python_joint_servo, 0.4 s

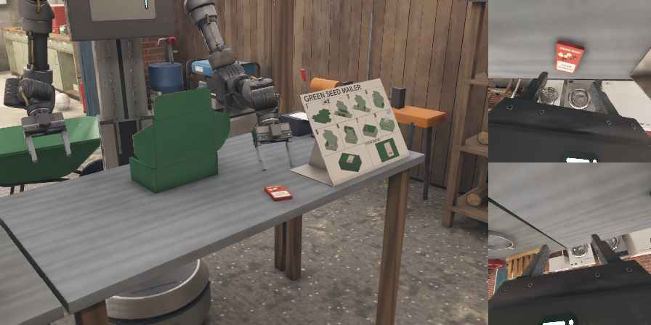R joints -11 6 17 122 -51 -61 36, 443 -293 151, 66 9 -75, -13 99 0, 80. L joints 20 12 2 74 -28 -57 21, 641 324 85, 55 -5 -84, 9 100 0, 80. Torso joints 928. Base. Camera 1819 -276 574, -87 36 -34, 39 92 -2
right.servo_j([-0.197, 0.104, 0.295, 2.121, -0.897, -1.070, 0.634])
right.gripper.move(0.080)
left.servo_j([0.344, 0.209, 0.027, 1.290, -0.496, -0.999, 0.371])
left.gripper.move(0.080)
torso.move(0.928)
base.move(0.000, 0.000, 0.000)

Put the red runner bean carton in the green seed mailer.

left.servo_j([0.457, 0.194, -0.024, 1.113, -0.450, -0.988, 0.342])
base.move(0.000, 0.000, 0.001)
